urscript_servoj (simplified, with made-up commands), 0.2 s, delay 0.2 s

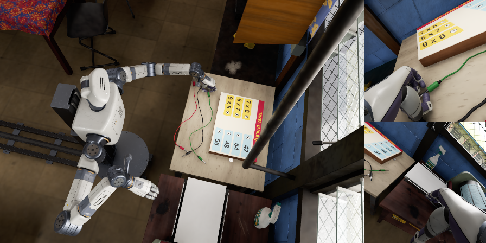R joints 84 96 -43 139 -87 92 -131, 349 -350 292, 0 0 -100, 100 -10 0, 96, tips 15 -12 123, 21 106 124, 4 106 125, -13 107 122, -28 104 102. L joints 26 42 -9 88 45 -70 15, 616 399 1, 2 -17 -98, -99 -11 0, 6, tips 18 -32 106, 18 -62 108, 6 -44 73, -10 -40 65, -21 -39 57. Torso joints 624. Base. Camera 525 -576 1682, -3 40 -92, 99 14 3
right: servoj([1.4664, 1.6743, -0.7532, 2.4222, -1.5133, 1.6064, -2.2872])
right: rq_move(0)
right: set_thumb([0.015, -0.012, 0.123])
right: set_index([0.021, 0.106, 0.124])
right: set_middle([0.004, 0.106, 0.125])
right: set_ring([-0.013, 0.107, 0.122])
right: set_little([-0.028, 0.104, 0.102])
left: servoj([0.4502, 0.7304, -0.1501, 1.5318, 0.7846, -1.2245, 0.2606])
left: rq_move(239)
left: set_thumb([0.018, -0.032, 0.106])
left: set_index([0.018, -0.062, 0.108])
left: set_middle([0.006, -0.044, 0.073])
left: set_ring([-0.010, -0.040, 0.065])
left: set_little([-0.021, -0.039, 0.057])
set_torso([0.624])
set_base([0.000, 0.000, 0.0000])

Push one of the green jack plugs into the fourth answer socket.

right: servoj([1.4662, 1.6750, -0.7538, 2.4218, -1.5134, 1.6055, -2.2880])
left: servoj([0.5026, 0.7131, -0.1710, 1.6530, 0.7199, -1.3492, 0.4154])
left: rq_move(238)
left: set_thumb([0.018, -0.031, 0.106])
left: set_index([0.018, -0.062, 0.107])
left: set_ring([-0.010, -0.040, 0.066])
left: set_little([-0.021, -0.039, 0.059])
